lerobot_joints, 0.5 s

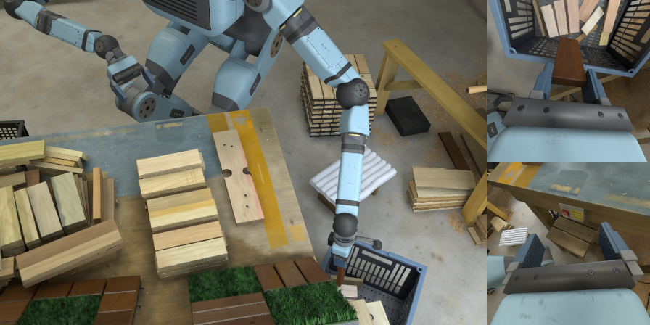R joints 61 31 -91 124 -154 31 -142, 411 68 781, 24 88 -41, 96 -26 0, 94. L joints -3 56 -12 55 59 -58 77, 351 819 416, -2 12 -99, 99 15 0, 50. Torso joints 120. Camera 1216 991 1865, -53 -35 -77, -56 83 2
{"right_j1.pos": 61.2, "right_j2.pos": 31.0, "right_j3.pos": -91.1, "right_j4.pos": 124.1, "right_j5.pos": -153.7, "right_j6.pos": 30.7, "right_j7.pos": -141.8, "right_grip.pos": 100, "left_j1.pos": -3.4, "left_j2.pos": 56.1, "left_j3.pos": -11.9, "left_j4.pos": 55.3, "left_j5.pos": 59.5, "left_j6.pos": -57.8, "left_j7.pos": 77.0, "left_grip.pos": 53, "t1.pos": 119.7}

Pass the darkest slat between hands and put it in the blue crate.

{"right_j1.pos": 61.6, "right_j2.pos": 31.0, "right_j3.pos": -90.9, "right_j4.pos": 124.4, "right_j5.pos": -153.3, "right_j6.pos": 31.0, "right_j7.pos": -141.7, "right_grip.pos": 100, "left_j1.pos": -4.0, "left_j2.pos": 56.5, "left_j3.pos": -11.5, "left_j4.pos": 56.2, "left_j5.pos": 59.6, "left_j6.pos": -58.2, "left_j7.pos": 77.4, "left_grip.pos": 42, "t1.pos": 67.2}
